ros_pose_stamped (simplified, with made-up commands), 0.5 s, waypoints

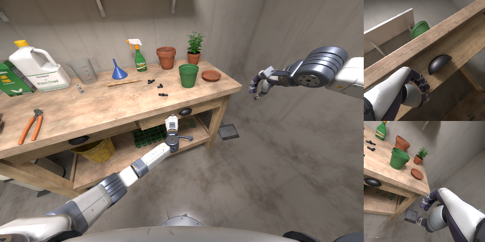R 568 -309 312, 21 1 -98, 98 4 21, 22, tips 15 28 124, 24 65 125, 6 65 125, -10 40 66, -22 40 59. L 693 51 7, 74 5 -68, -67 -5 -74, 7, tips 15 -36 124, 23 -58 125, 6 -58 126, -10 -40 66, -22 -39 59. Base. Camera 129 0 607, 69 0 -73, 0 -100 0
right_pose: {position: {x: 0.5681, y: -0.3088, z: 0.3123}, orientation: {x: 0.690, y: 0.716, z: 0.076, w: 0.073}}
right_gripper: {position: 0.0218}
right_thumb: {thumb_x: 0.0149, thumb_y: 0.0283, thumb_z: 0.1244}
right_index: {index_x: 0.0236, index_y: 0.0650, index_z: 0.1253}
right_middle: {middle_x: 0.0061, middle_y: 0.0651, middle_z: 0.1253}
right_ring: {ring_x: -0.0098, ring_y: 0.0402, ring_z: 0.0659}
right_little: {little_x: -0.0217, little_y: 0.0396, little_z: 0.0591}
left_pose: {position: {x: 0.6926, y: 0.0514, z: 0.0069}, orientation: {x: -0.670, y: 0.623, z: -0.274, w: 0.296}}
left_gripper: {position: 0.0066}
left_thumb: {thumb_x: 0.0148, thumb_y: -0.0361, thumb_z: 0.1243}
left_index: {index_x: 0.0235, index_y: -0.0576, index_z: 0.1252}
left_middle: {middle_x: 0.0058, middle_y: -0.0577, middle_z: 0.1257}
left_ring: {ring_x: -0.0100, ring_y: -0.0400, ring_z: 0.0663}
left_little: {little_x: -0.0217, little_y: -0.0391, little_z: 0.0593}
base: {forward: 0.0000, left: 0.0000, turn_left: 0.000}

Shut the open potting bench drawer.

right_pose: {position: {x: 0.5683, y: -0.3085, z: 0.3122}, orientation: {x: 0.691, y: 0.715, z: 0.077, w: 0.073}}
right_gripper: {position: 0.0219}
right_thumb: {thumb_x: 0.0148, thumb_y: 0.0283, thumb_z: 0.1246}
right_index: {index_x: 0.0236, index_y: 0.0645, index_z: 0.1259}
right_middle: {middle_x: 0.0061, middle_y: 0.0654, middle_z: 0.1254}
right_ring: {ring_x: -0.0098, ring_y: 0.0403, ring_z: 0.0655}
right_little: {little_x: -0.0214, little_y: 0.0397, little_z: 0.0586}
left_pose: {position: {x: 0.7179, y: 0.0644, z: 0.0069}, orientation: {x: -0.672, y: 0.622, z: -0.272, w: 0.295}}
left_gripper: {position: 0.0081}
left_thumb: {thumb_x: 0.0148, thumb_y: -0.0359, thumb_z: 0.1243}
left_index: {index_x: 0.0233, index_y: -0.0575, index_z: 0.1248}
left_middle: {middle_x: 0.0060, middle_y: -0.0589, middle_z: 0.1254}
left_ring: {ring_x: -0.0099, ring_y: -0.0404, ring_z: 0.0659}
left_little: {little_x: -0.0214, little_y: -0.0388, little_z: 0.0592}
base: {forward: 0.0000, left: -0.0001, turn_left: 0.000}
